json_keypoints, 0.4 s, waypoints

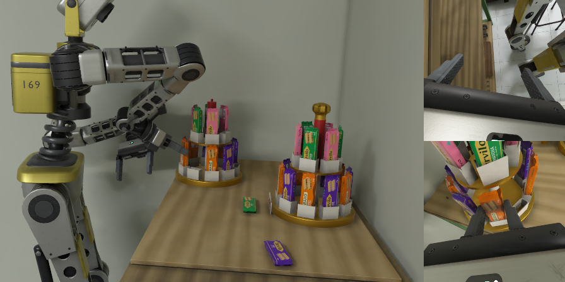R 361 23 962, 85 19 -50, 21 -98 0, 35. L 212 113 858, -5 -62 -78, -82 47 -32, 110. Base. Camera 180 -1387 1292, 19 96 -20, 98 -19 4
{"right": {"points": [259.9, 0.5, 1022.0, 355.5, 49.7, 962.1, 367.4, -4.4, 962.1]}, "left": {"points": [217.5, 187.5, 951.8, 158.3, 143.2, 837.1, 265.2, 82.3, 879.2]}, "base": [0.0, 0.0, 0.000]}

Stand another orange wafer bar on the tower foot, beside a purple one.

{"right": {"points": [259.7, 0.2, 1023.3, 353.6, 55.0, 962.6, 368.0, -9.8, 962.7]}, "left": {"points": [218.0, 187.2, 951.7, 158.4, 143.3, 837.0, 264.8, 81.6, 879.1]}}
